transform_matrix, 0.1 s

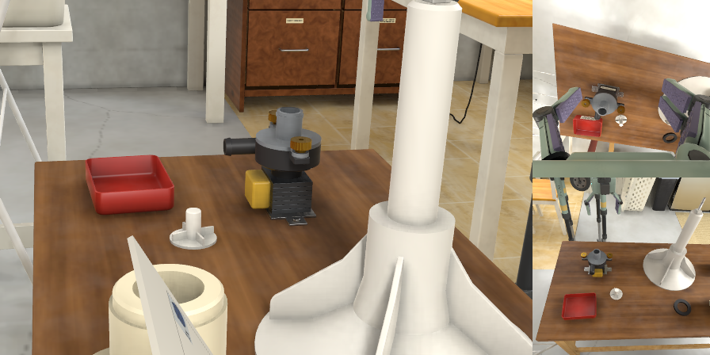R 581 56 901, 0 0 -100, 0 100 0, 111. Camera 1212 951 1106, -42 -83 -35, -90 44 4
matrix: -1.000 0.000 -0.001 0.581 0.000 1.000 0.000 0.056 0.001 0.000 -1.000 0.901; gripper: 0.111

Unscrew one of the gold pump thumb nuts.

matrix: -1.000 0.000 0.000 0.620 0.000 1.000 0.000 0.054 0.000 0.000 -1.000 0.887; gripper: 0.071
